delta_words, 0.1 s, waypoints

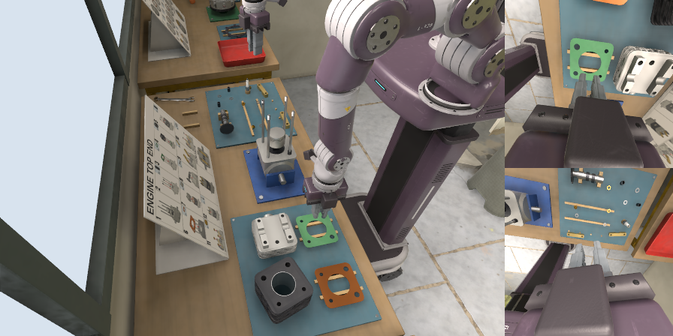R -2 505 958, 0 100 0, -53 0 85, 20. L 161 702 465, 1 100 1, -99 1 -16, 13. Base. Camera 787, -2 75 66, 100 2 0

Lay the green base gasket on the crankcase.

R right 0 L right 3 down 24 near 10 ccw 3 B501501500
